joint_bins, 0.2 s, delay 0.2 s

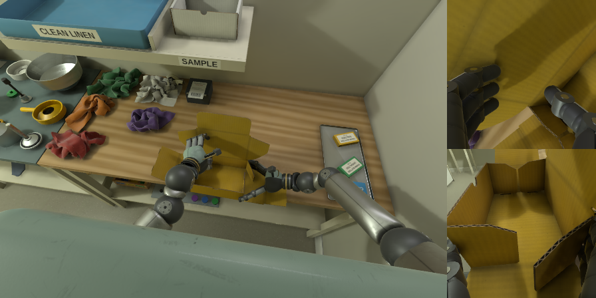R joints 22 27 -48 59 -55 29 86, 449 -27 47, 4 95 -31, 100 -4 1, 126, tips 0 -83 142, 23 78 145, 0 77 145, -23 77 146. L joints -17 16 -29 120 25 -45 35, 499 133 163, 80 -9 -60, -56 -48 -67, 54, tips 0 37 145, 23 -32 146, 0 -34 147, -23 -35 146. Torso joints 902. Base. Head 8 59. Camera 120 10 813, 51 8 -86, 15 -99 0

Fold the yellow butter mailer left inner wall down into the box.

128 128 128 128 128 128 128 236 128 128 128 128 128 128 128 128 128 128 128 128 128 128 128 128 128 128 128 109 128 128 128 128 128 128 128 128 128 128 128 128 128 128 128 128 128 128
